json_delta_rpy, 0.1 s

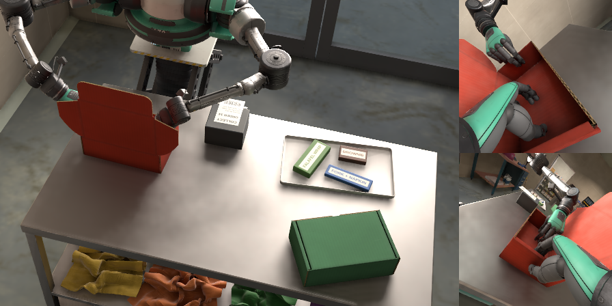R 500 -94 52, 0 21 -98, 0 98 21, 7, tips 16 39 124, 24 62 126, 7 62 125, -10 43 56, -22 42 51. L 515 83 17, 1 0 -100, -1 100 0, 52, tips 15 -13 124, 24 -80 125, 7 -79 125, -10 -41 66, -21 -39 60. Base. Camera 1796 602 1474, -67 -14 -73, -25 97 5

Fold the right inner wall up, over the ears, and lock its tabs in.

{"right": {"position": {"x": 0.0, "y": 0.2, "z": 5.9}, "grip": 0.10, "thumb": {"thumb_x": -0.2, "thumb_y": -2.1, "thumb_z": 0.3}, "index": {"index_x": 0.1, "index_y": 1.2, "index_z": 0.1}, "middle": {"middle_x": 0.1, "middle_y": 1.1, "middle_z": 0.1}}, "left": {"position": {"x": -0.2, "y": 0.1, "z": -1.6}}}
